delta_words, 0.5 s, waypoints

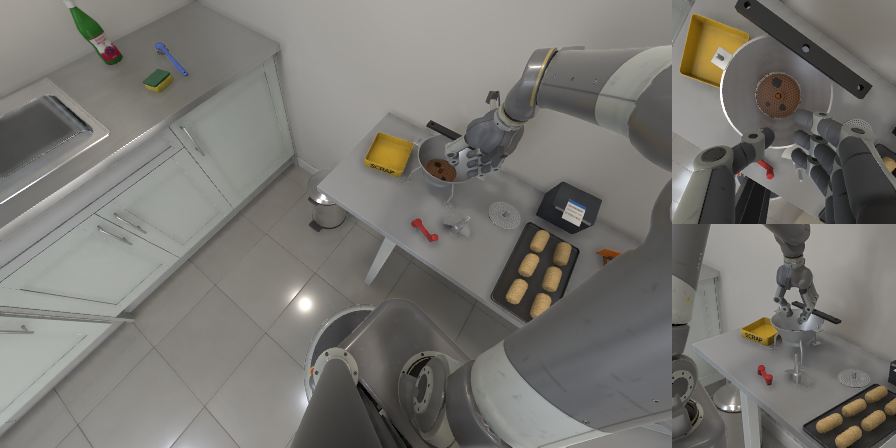R 358 538 446, 0 98 19, 99 2 -12, 24, tips 0 -25 176, 30 22 178, 0 23 178, -30 22 178. Camera 1576, 0 90 43, 100 0 0

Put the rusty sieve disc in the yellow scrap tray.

R left 10 down 39 away 54 tipnear 10 cw 17 tipright 3 open 1t500499499i500500500m500501500r500501500
